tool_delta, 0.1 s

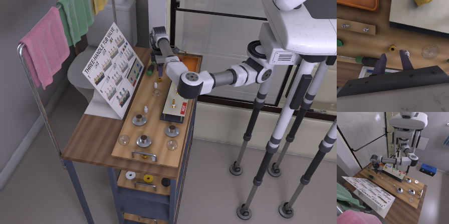R -29 1018 1274, 0 100 0, 21 0 -98, 37. Camera 1096, 1 72 69, 100 -2 0

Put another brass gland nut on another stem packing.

R499499504500499500500
